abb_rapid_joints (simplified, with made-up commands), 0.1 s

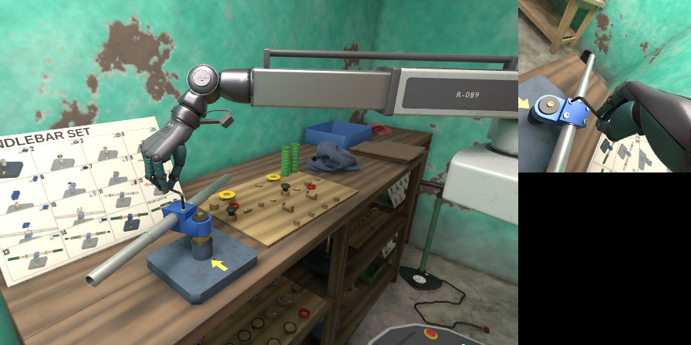R joints -56 91 257 27 -63 -60, 434 725 173, 13 4 -99, -30 95 0, 0, tips 15 40 122, 25 56 121, 7 54 123, -8 29 64, -17 31 57. Torso joints 687. Base. Camera -169 891 433, 78 -52 -36, -55 -83 2
MoveAbsJ [-56.4,90.6,256.7,26.7,-63.2,-59.9], v10, fine, tool0;
g_MoveTo 0.2;
Set_thumb [15.4,39.8,121.9];
Set_index [24.5,55.8,121.4];
Set_middle [7.4,54.2,122.7];
Set_ring [-7.6,29.0,64.3];
Set_little [-16.8,31.1,56.7];
Set_torso [686.9];
Set_base [0.0,0.0,0.0];

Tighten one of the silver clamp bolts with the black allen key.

MoveAbsJ [-56.5,90.6,254.4,26.2,-62.7,-58.8], v100, fine, tool0;
g_MoveTo 0.0;
Set_thumb [16.7,55.5,115.3];
Set_index [22.8,49.0,119.2];
Set_middle [5.9,45.3,118.5];
Set_ring [-7.9,28.9,63.6];
Set_little [-16.2,31.0,58.1];
